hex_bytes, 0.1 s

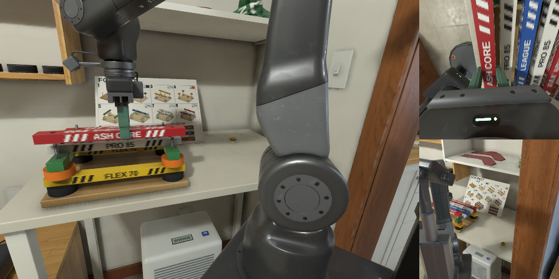R -192 132 454, 0 100 0, -34 0 94, 29. Base. Camera 286, 1 30 95, 100 -4 0

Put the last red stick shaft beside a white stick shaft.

80380183A800800800FED800800800
